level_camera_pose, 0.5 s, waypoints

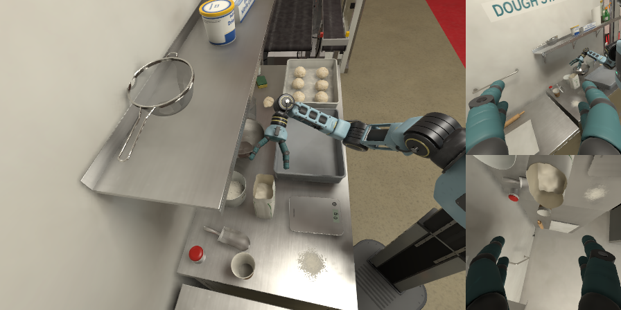R 32 726 513, -33 49 -81, 94 20 -26, 112, tips 18 -66 131, 19 66 132, -19 66 131, -19 -66 131. L 523 377 -240, -81 12 58, 58 36 73, 112, tips 19 66 131, 19 -66 131, -19 -66 131, -19 66 131. Camera 1050, -11 79 60, 99 14 0
R508681378467549419594520474112t500500500i500500500m500500500r500500500 L631594190419512558558536573112t500500500i500500500m500500500r500500500

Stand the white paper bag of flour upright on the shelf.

R505702385484550415598500481111r500499500
